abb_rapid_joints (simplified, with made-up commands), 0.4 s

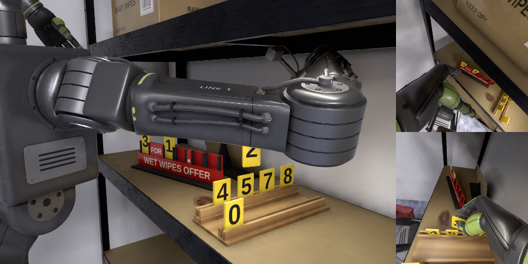R joints 67 75 -54 96 126 -83 -20, 395 -306 166, -36 30 -88, 63 77 0, 0, tips 15 38 124, 24 53 125, 6 53 125, -9 41 57, -21 40 52. L joints 136 68 -66 133 121 -93 136, 270 154 385, 15 -76 -63, -75 -50 43, 96, tips 15 12 123, 21 -106 124, 4 -106 125, -13 -107 122, -28 -104 102. Torso joints 464. Base. Camera -258 -628 318, 79 58 -18, 59 -81 -1
T_ROB_R: MoveAbsJ [66.9,75.5,-53.6,95.9,125.8,-82.9,-20.4], v10, fine, tool0;
T_ROB_R: g_MoveTo 0.0;
T_ROB_R: Set_thumb [15.2,38.0,123.8];
T_ROB_R: Set_index [24.2,52.6,125.2];
T_ROB_R: Set_middle [6.0,52.9,125.2];
T_ROB_R: Set_ring [-9.4,40.9,57.5];
T_ROB_R: Set_little [-21.1,40.1,52.5];
T_ROB_L: MoveAbsJ [135.5,68.1,-66.3,132.9,121.0,-93.3,136.2], v10, fine, tool0;
T_ROB_L: g_MoveTo 96.0;
T_ROB_L: Set_thumb [15.1,12.0,123.1];
T_ROB_L: Set_index [21.1,-105.6,124.2];
T_ROB_L: Set_middle [4.0,-106.2,125.3];
T_ROB_L: Set_ring [-12.6,-106.9,121.5];
T_ROB_L: Set_little [-28.1,-104.4,102.2];
Set_torso [463.9];
Set_base [0.0,0.0,0.0];

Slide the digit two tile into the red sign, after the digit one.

T_ROB_R: MoveAbsJ [71.1,74.5,-59.5,112.1,113.0,-62.4,8.2], v300, fine, tool0;
T_ROB_R: Set_thumb [17.1,56.2,116.6];
T_ROB_R: Set_index [21.8,43.0,121.4];
T_ROB_R: Set_middle [5.3,43.2,120.3];
T_ROB_R: Set_ring [-10.4,41.7,56.8];
T_ROB_R: Set_little [-21.4,41.9,50.9];
T_ROB_L: MoveAbsJ [135.6,67.9,-66.3,132.6,121.1,-93.5,136.1], v10, fine, tool0;
Set_torso [462.2];
Set_base [0.0,-0.1,0.0];
